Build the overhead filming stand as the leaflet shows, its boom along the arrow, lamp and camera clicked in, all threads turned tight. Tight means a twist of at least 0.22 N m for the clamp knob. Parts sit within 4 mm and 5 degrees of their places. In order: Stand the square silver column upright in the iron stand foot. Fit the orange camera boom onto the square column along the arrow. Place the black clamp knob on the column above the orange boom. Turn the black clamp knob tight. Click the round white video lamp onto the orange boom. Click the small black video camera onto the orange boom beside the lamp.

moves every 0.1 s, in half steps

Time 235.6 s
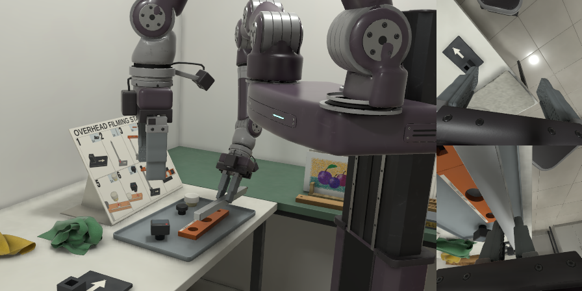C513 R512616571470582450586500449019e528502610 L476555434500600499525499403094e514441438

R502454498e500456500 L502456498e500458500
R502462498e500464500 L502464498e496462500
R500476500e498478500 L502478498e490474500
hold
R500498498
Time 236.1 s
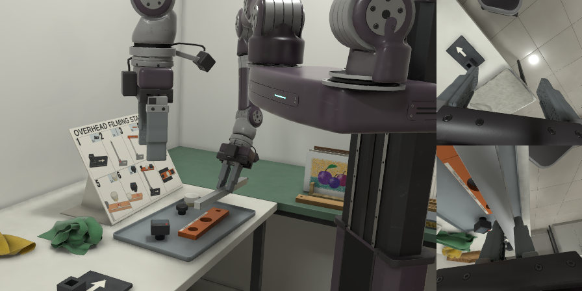C513 R512610571471582450586500449019e528495610 L476549434500600499525499403094e513433438

hold
hold
hold
R488492490504492504500
R475486483508482508500
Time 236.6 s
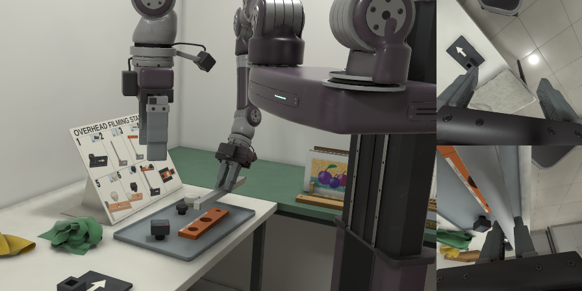C513 R510609570471582451588503453019e527494610 L476548434500600499525499403094e513433438

R459480475512474512500
R449478468514470514500
R445476464513466518500
R445474464511466520500
R445474466509466522500
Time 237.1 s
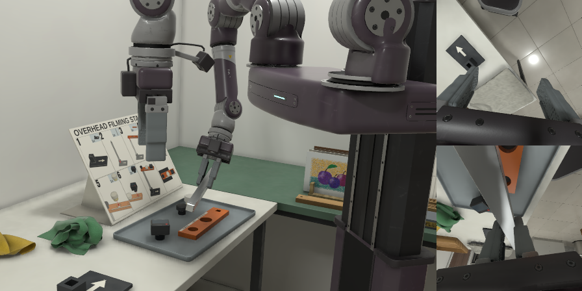C513 R496604562473584453596521483019e508488602 L475549434500600499525499403094e513433438

R445474464509464522500
R443474464513462522500
R439472464515462522500
R437472462513462524500
R437472460511460526500
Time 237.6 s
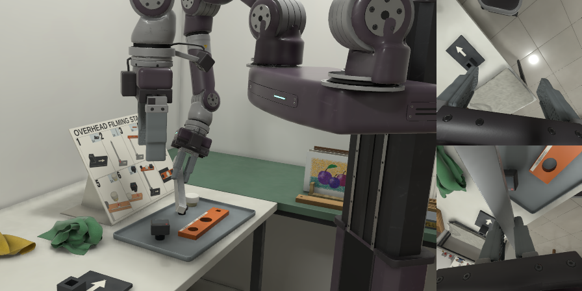C513 R479597552473585454589540521019e491481587 L475549434500600499525499403094e513433438

R439470460511460526500
R437470460511460526500
R435470458511458528500
R433470458513458528500
R435470456513458530500
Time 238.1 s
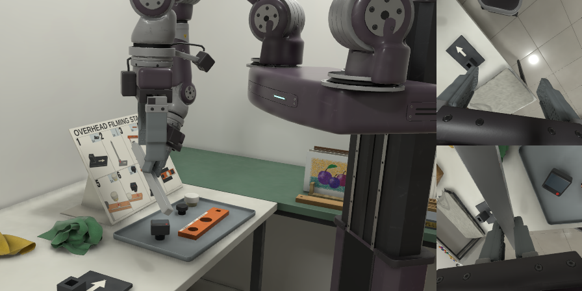C513 R461590541471584454562553557019e480474570 L475548434500600499525499403094e513433438

R435470452511458532500
R438470448511456532500
R440472446511456530500
R442474442511458530500
R446476438511458532500
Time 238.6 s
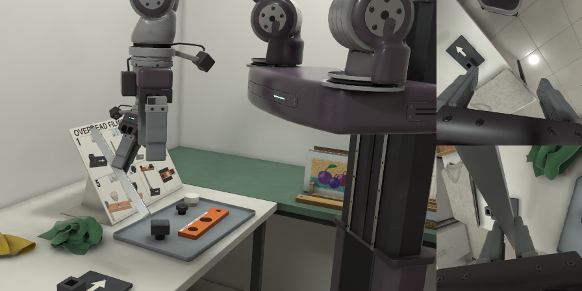C513 R444584527467580450518557580019e475470554 L475548434500600499525499403094e513433438

R450478434509458534500
R454478433507458534500
R462482433509460534500
R468486433511462532500
R474488431511464532500
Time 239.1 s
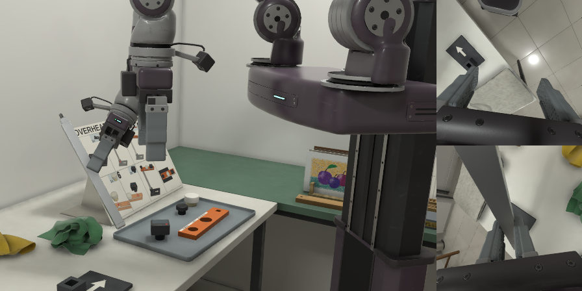C513 R433581509464575445470546583019e473470541 L475548434500600499525499403094e513433438

R478490427507464532500
R484492425505464532500
R488492428503466532500
R494496436503468528500
R498498444507472524500
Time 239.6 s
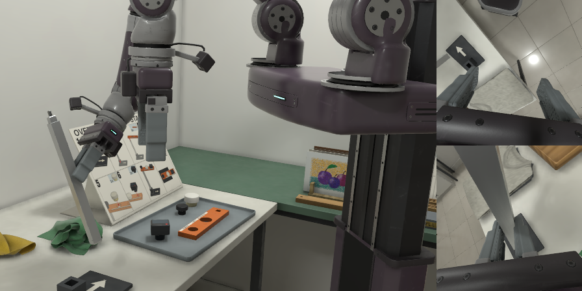C513 R430580490462568438435528570019e474475530 L475548434500600499525500403094e514433438

R500498446507474524500
R504500446505476526500
R506504442503476524500
R508506440501476524500
R508508446499478524500
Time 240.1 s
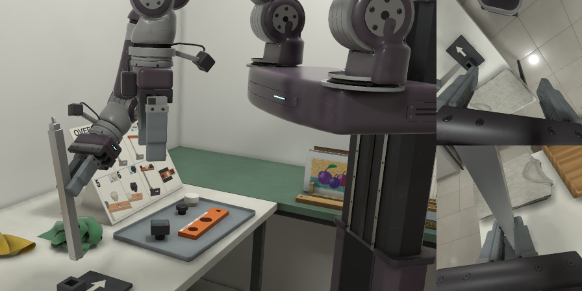C513 R430582475462563432416508554019e475480521 L475548434500600499525500403094e514433438

R507510456497480522500
R507518470498486516500
R505520482498492510500
R502512492498496504500
hold
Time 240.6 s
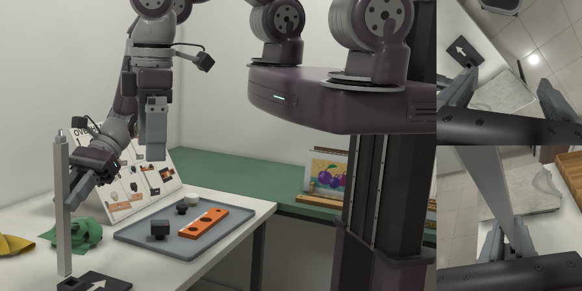C513 R430586468463558427411500546019e476488517 L475549434500600499525500403094e514433438

hold
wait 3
R502496502
R504496504
R504498502
hold
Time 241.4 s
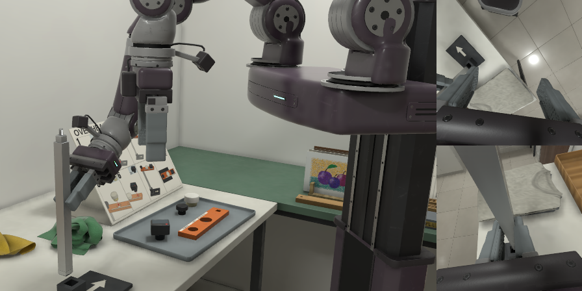C513 R431586469463558427411500546019e476488518 L475549434500600500525500403094e514433438

hold
R508498500
R514498498
R514500498
R514502498
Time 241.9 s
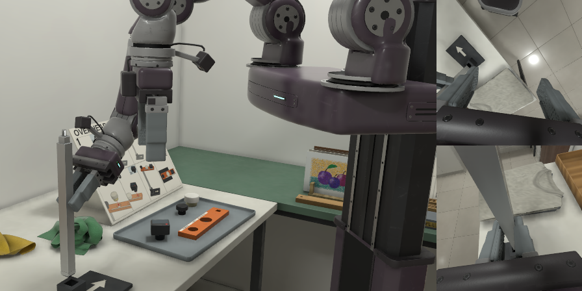C513 R432586469463558427411500546019e476488517 L475548434500600500525500403094e514433438

R510504500500502502500
R506504500
R506508500
R504512500
R502512500
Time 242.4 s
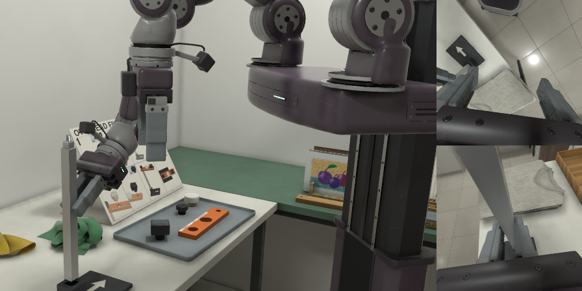C513 R434589468462557428411499547019e477490517 L475548434500600500525500403094e514433438

R502510500
R502510500
R502508500
hold
hold
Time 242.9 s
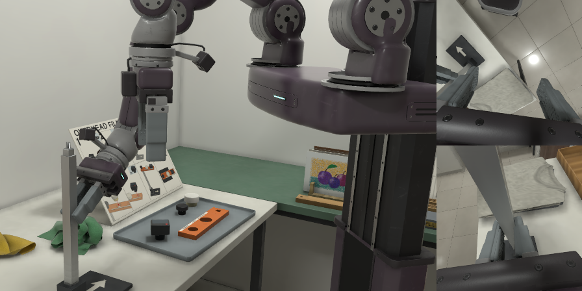C513 R434592468462557428412499547019e476493516 L475548434500600500525500403094e514433438

hold
R502512502
R502526502
R502530500
R502530500
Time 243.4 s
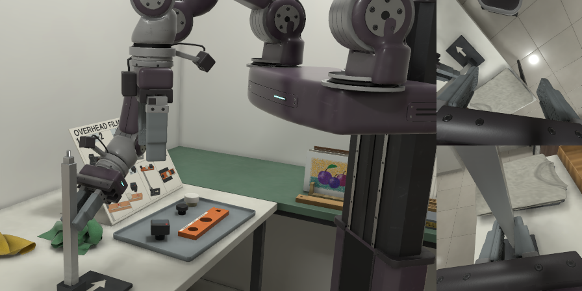C513 R434597468462557428411499547019e476498516 L476548434500600499525500403094e514433438

R502524500
R502518502
R502512502
R502508500
R502504500
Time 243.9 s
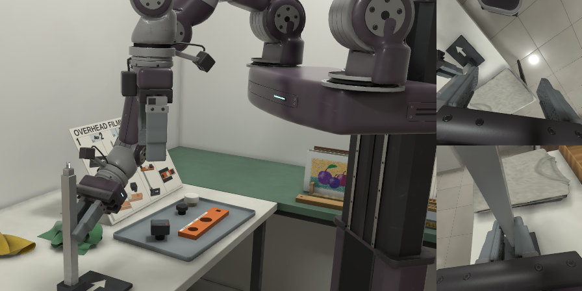C513 R434601468462557428411500546019e476503516 L476548434500600500525500403094e514433438

hold
hold
hold
R502504500500500500527
hold
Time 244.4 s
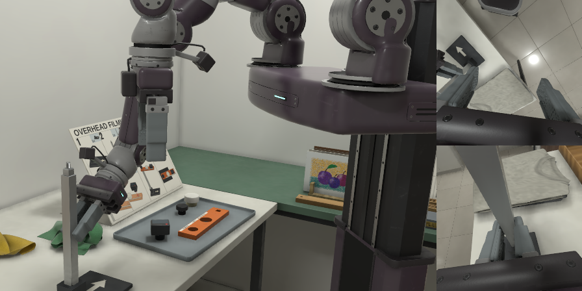C513 R434602469462557427411500546027e476503517 L476549434500600500525500403094e513433438

hold
hold
hold
hold
R511484518
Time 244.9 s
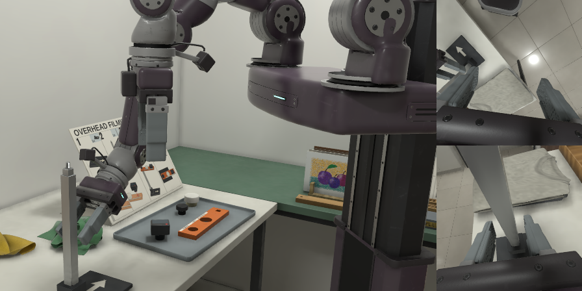C513 R434602468462557427411500546046e476503516 L476548434500600500525500403094e514433438

R521470539
R528466553500498500500
R530468559502492498500
R530482563506476496500
R528498561512460496524
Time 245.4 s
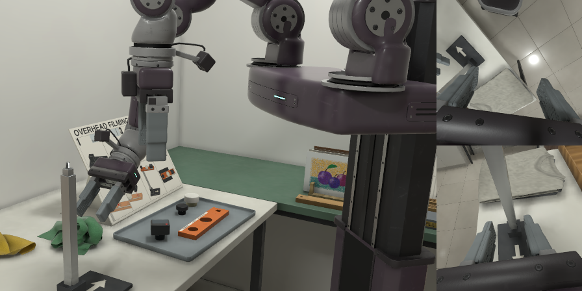C513 R440595482468559426408499540046e475494527 L476548434500600500525500403094e513433438

R528510563514450496500
R526516565516448495500
R524516559516448497500
R524512549516448499500
R527510545518448501500
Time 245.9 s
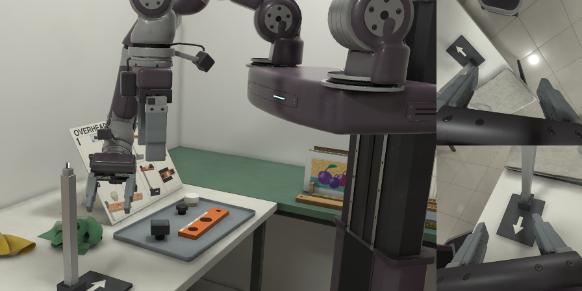C513 R446598496500568427400499499070e468494538 L475548434500600499525500403094e514433438

R527510545518448503500
R528512549518448505500
R530514551516448504500
R532514555516448506500
R534514559516448508500
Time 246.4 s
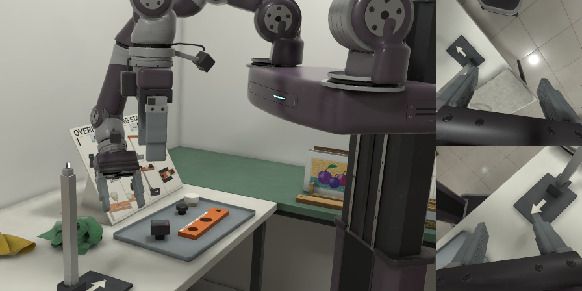C513 R454602511530579447414499449070e466494539 L475548434500600499525500403094e514433438

R538516561514448508500
R540516563514448508500
R544516567514448510500
R544518569512448512500
R546518571510448514500
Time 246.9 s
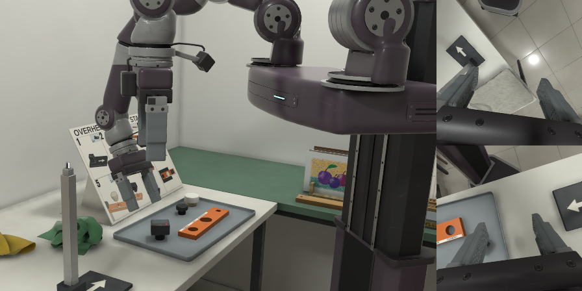C513 R464607528541587474447499415070e466492541 L475548434500600499525500403094e514433438

R548518576510448514500
R550518578508448514500
R554520580506448514500
R555520582505448516500
R554520580505448516500
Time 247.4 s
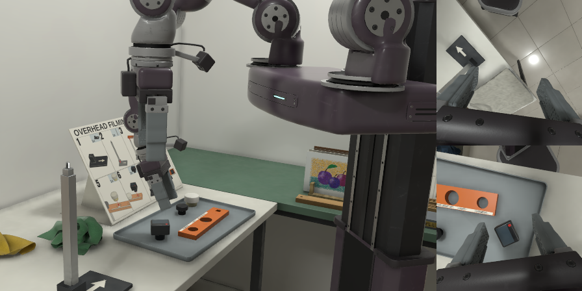C513 R477612549535594496492499400070e471491549 L475548434500600500525500403094e513433438

R548518570501448516500
R542516559499448516500
R538514555499448516500
R538512553498448516500
R538512553496448514500
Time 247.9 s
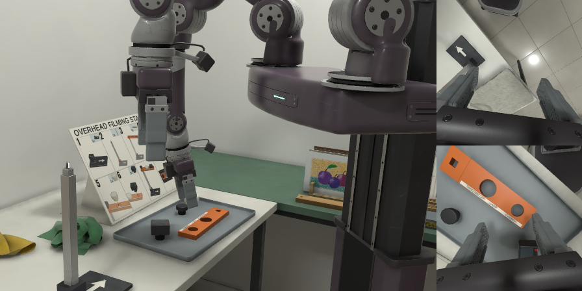C513 R488617566519598507540499408070e484492559 L475548434500600500525500403094e513433438

R538514553496448514500
R536514553494448514500
R538512551494450512500
R540512551492450510500
R538512549492452510500
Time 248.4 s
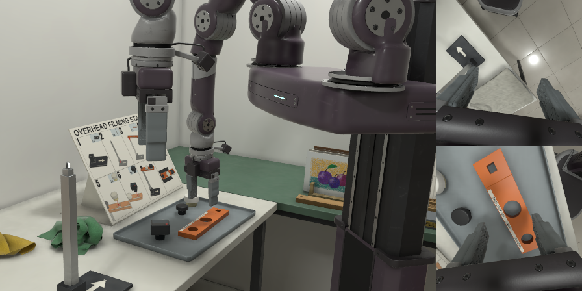C513 R498621580504600504577499437070e502495571 L475548434500600500525500403094e513433438

R533510537492460508500
R523506527494472504500
R514502514498486502500
hold
hold
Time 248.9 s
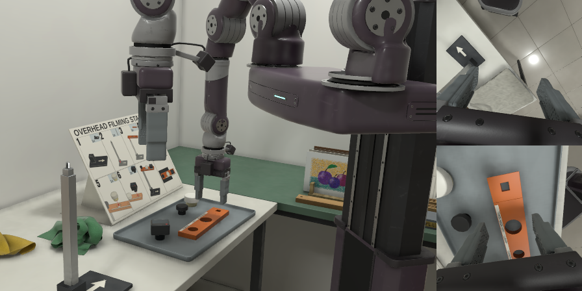C513 R503623587500600500589500455070e508497579 L476548434500600499525499403094e513433438

hold
hold
hold
R504510500500498500500
R506520500
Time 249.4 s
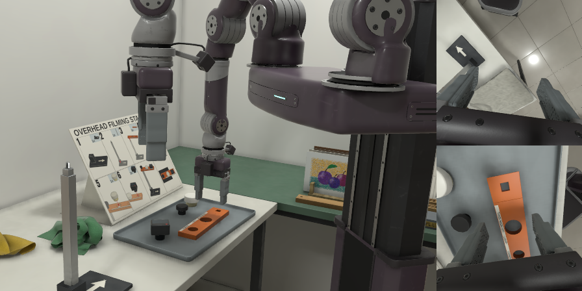C513 R503624587500600500590500456070e508498579 L476548434500600499525499403094e513433438

R504532500
R504542500
R502546500
R502544498
R502534498
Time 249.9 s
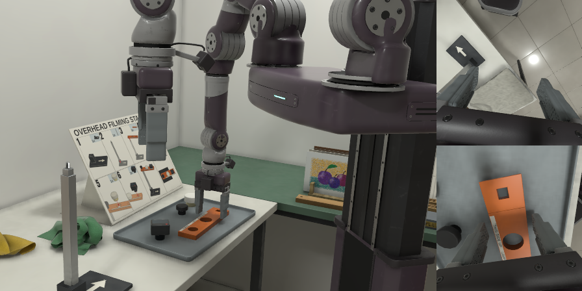C513 R504636587500600499590500456070e508510580 L475548434500600499525500403094e513433438

R502520498
R502508498
hold
hold
R500498500500500500460
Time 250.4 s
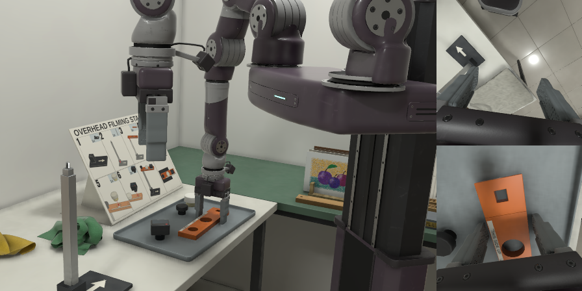C513 R504639587500600500590500456070e509513579 L476548434500600499525500403094e513433438

R500498500500500500460
R502498500500500500460
hold
hold
R500500498502500502490
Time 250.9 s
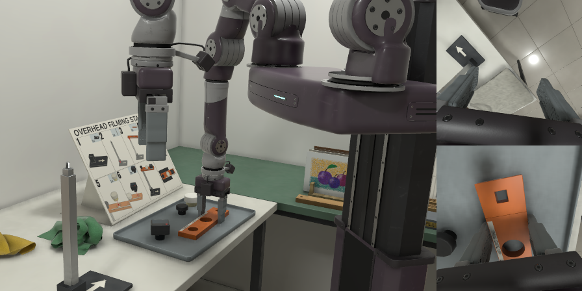C513 R504639587500600500590499456055e508512580 L475548434500600499525499403094e513433438

R500500498502500502490
R502500498500500500490
hold
hold
hold
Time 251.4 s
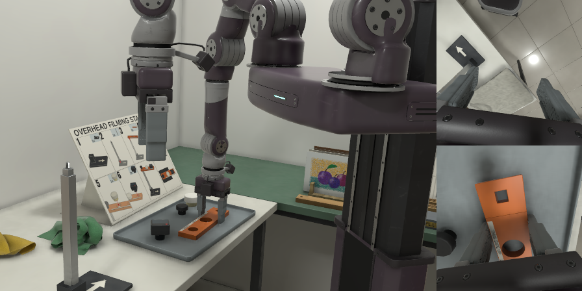C513 R504639587500600500590500456055e509512579 L476548434500600499525499403094e513433438

hold
hold
R500474500 L519492479
R496446496500504500500 L535484455
R487428482500522500500 L554474432
R475422465500540500500 L571468414
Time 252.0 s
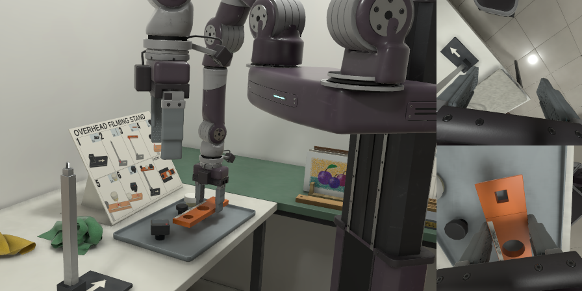C513 R501627585500600501584500446055e508503577 L484544423499600500524500403094e519430433

R467420457498550500500 L577466406
R463422455498552500500 L575466404
R463426457498554500500 L575464406
R463430457498554502500 L575464408
R467436459498556502500 L575466406500500498500
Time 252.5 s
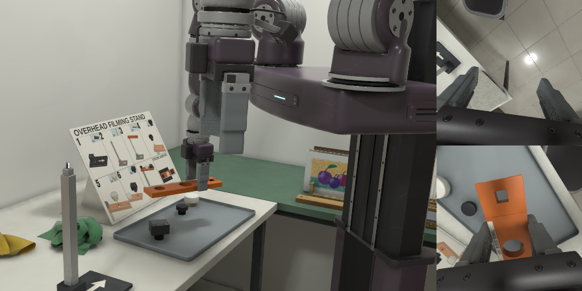C513 R492609575500600501552501415055e500483567 L502536401499600500524501403094e536423425

R471442457498556500500 L577466404
R471446453496554500500 L575466404
R470448449496554502500 L575466406
R470448445498554502500 L575466408
R468450439498556500500 L571468412
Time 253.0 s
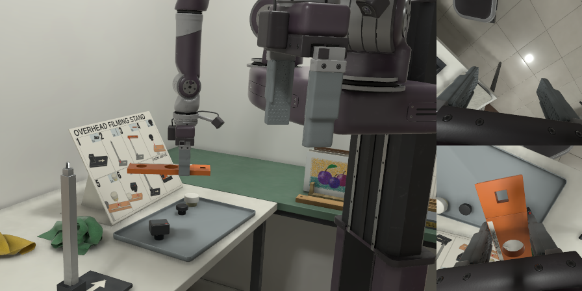C513 R483593561500600501498501400055e492468557 L524526374499600501524501403094e546421418

R468452433498556500500 L556474428
R468452429498554502500 L540482449
R468454423498554502500 L523490475
R467454419498556500500
R467456413496554500500 L502498500498500500500
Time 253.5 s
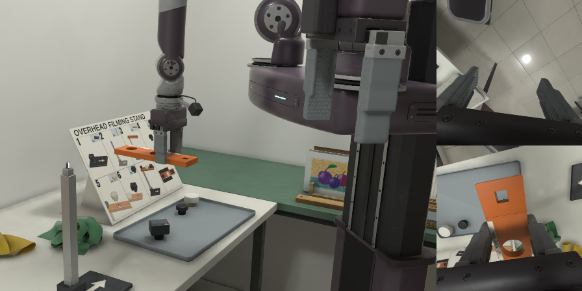C513 R474580540501600501448501415055e485456541 L531523364500600500525500403094e549421414

R467460411496552502500
R473468419498546502500e456468433 Le500502500
R480474429498538502500
R482478437498534502500
R486480448498530500500
